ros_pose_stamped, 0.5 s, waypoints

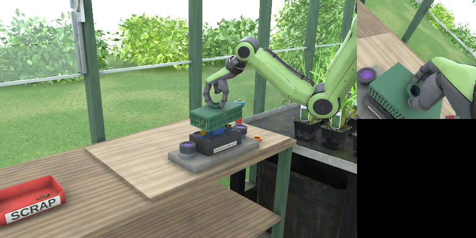R 531 -244 210, 0 -3 -100, 96 -28 1, 32, tips 15 25 124, 24 71 125, 6 71 125, -10 43 56. Base. Camera 224 755 486, 40 -87 -31, -91 -41 -2
pose: {position: {x: 0.5308, y: -0.2437, z: 0.2095}, orientation: {x: 0.799, y: 0.601, z: -0.011, w: 0.013}}
gripper: {position: 0.0315}
thumb: {thumb_x: 0.0154, thumb_y: 0.0247, thumb_z: 0.1240}
index: {index_x: 0.0240, index_y: 0.0714, index_z: 0.1250}
middle: {middle_x: 0.0065, middle_y: 0.0709, middle_z: 0.1248}
ring: {ring_x: -0.0099, ring_y: 0.0428, ring_z: 0.0556}
base: {forward: 0.0000, left: 0.0000, turn_left: 0.000}

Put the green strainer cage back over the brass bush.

pose: {position: {x: 0.5306, y: -0.2443, z: 0.1688}, orientation: {x: 0.800, y: 0.600, z: -0.003, w: 0.011}}
gripper: {position: 0.0167}
thumb: {thumb_x: 0.0176, thumb_y: 0.0515, thumb_z: 0.1151}
index: {index_x: 0.0223, index_y: 0.0577, index_z: 0.1211}
middle: {middle_x: 0.0062, middle_y: 0.0573, middle_z: 0.1199}
ring: {ring_x: -0.0099, ring_y: 0.0429, ring_z: 0.0556}
